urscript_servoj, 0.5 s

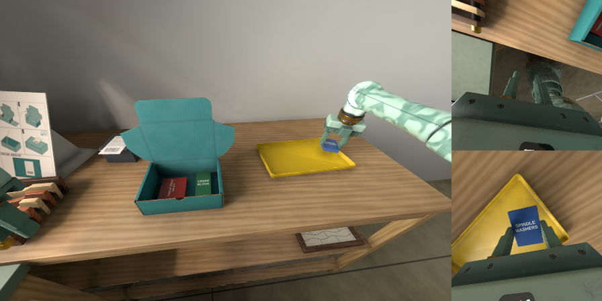R joints 104 57 -86 59 114 -100 63, 631 -520 58, 16 -7 -98, -49 -87 -2, 54. L joints 126 74 -86 132 158 -131 108, 378 306 169, -1 0 -100, 0 -100 0, 29. Torso joints 200. Base. Head -10 39. Camera 215 -15 424, 77 -13 -63, -17 -99 0
servoj([1.8099, 0.9894, -1.5083, 1.0259, 1.9937, -1.7366, 1.0918]) # right
rq_move(130) # right
servoj([2.1957, 1.2962, -1.5058, 2.2964, 2.7625, -2.2784, 1.8793]) # left
rq_move(187) # left
set_torso([0.200])
set_base([0.000, 0.000, 0.0000])
set_head([-0.1684, 0.6812])

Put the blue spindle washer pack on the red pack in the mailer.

servoj([2.0036, 1.0413, -1.5586, 1.3229, 2.1526, -1.9707, 1.3678]) # right
rq_move(141) # right
servoj([2.1967, 1.2952, -1.5057, 2.2958, 2.7636, -2.2790, 1.8803]) # left
set_base([0.000, 0.000, -0.0001])
